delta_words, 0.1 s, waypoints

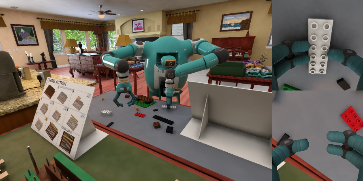R -76 352 731, 0 100 0, 97 0 26, 26, tips 0 -22 130, 12 21 131, -12 21 131. L 210 432 856, 0 100 2, -26 1 -97, 25, tips 0 23 129, 12 -19 130, -12 -19 130. Base. Camera 436, -1 33 94, 100 4 0

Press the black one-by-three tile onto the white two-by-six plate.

R left 35 down 12 near 27 cw 15 close 1t500500500i500500500m500500500 L up 4 close 14t500490495i500507496m500508497 B500500500
